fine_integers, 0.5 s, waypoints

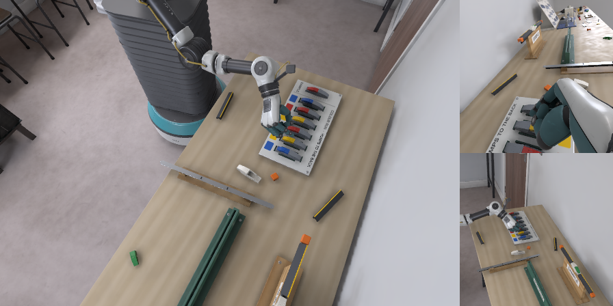R 674 -509 78, 73 -17 -67, -21 -98 2, 0, tips 22 44 81, 17 50 125, 6 44 74, -10 40 66, -22 38 60. Base. Camera 638 -985 825, -16 42 -89, 96 29 -4
67435,-50877,7832,27637,-2885,12330,0,2170,4447,8066,1679,5013,12525,649,4364,7414,-1015,4002,6648,-2246,3835,6004,0,0,0

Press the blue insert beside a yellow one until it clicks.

66855,-53408,7442,29507,3482,12436,0,2144,4411,8067,1676,4829,12486,617,4349,7452,-1013,4003,6637,-2235,3836,5968,17,-19,-1
